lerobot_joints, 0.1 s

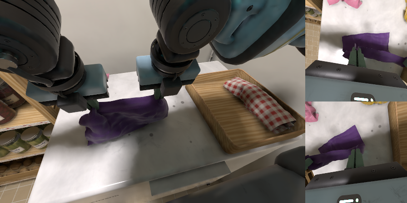R joints 139 33 -83 124 93 -96 94, 434 -100 159, 32 1 -95, -5 -100 -2, 2. L joints 144 27 -89 120 -87 91 -90, 445 71 156, 34 0 -94, -5 -100 -2, 2. Torso joints 342. Base. Camera 212 -21 390, 65 -18 -74, -26 -96 0
{"right_j1.pos": 139.0, "right_j2.pos": 32.8, "right_j3.pos": -82.6, "right_j4.pos": 124.0, "right_j5.pos": 92.7, "right_j6.pos": -95.8, "right_j7.pos": 94.4, "right_grip.pos": 2, "left_j1.pos": 143.7, "left_j2.pos": 27.5, "left_j3.pos": -88.8, "left_j4.pos": 120.0, "left_j5.pos": -87.1, "left_j6.pos": 90.8, "left_j7.pos": -90.3, "left_grip.pos": 2, "t1.pos": 341.5, "forward.pos": 0.0, "left.pos": 0.0, "turn_left.pos": 0.0}

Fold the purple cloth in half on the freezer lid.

{"right_j1.pos": 137.3, "right_j2.pos": 32.9, "right_j3.pos": -83.1, "right_j4.pos": 127.0, "right_j5.pos": 92.9, "right_j6.pos": -95.1, "right_j7.pos": 97.3, "right_grip.pos": 1, "left_j1.pos": 142.3, "left_j2.pos": 27.6, "left_j3.pos": -89.4, "left_j4.pos": 123.3, "left_j5.pos": -86.5, "left_j6.pos": 89.8, "left_j7.pos": -86.7, "left_grip.pos": 2, "t1.pos": 342.0, "forward.pos": 0.1, "left.pos": -0.1, "turn_left.pos": 0.0}
